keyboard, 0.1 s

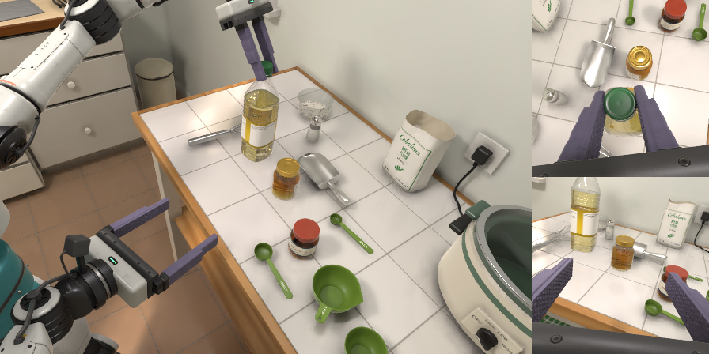R -107 549 394, 60 20 77, 79 0 -61, 116. L 34 437 757, 40 86 -33, -61 -2 -79, 35. Camera 721, 5 72 69, 100 -7 0

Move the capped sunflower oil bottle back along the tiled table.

L> d4 f8 w6 x10
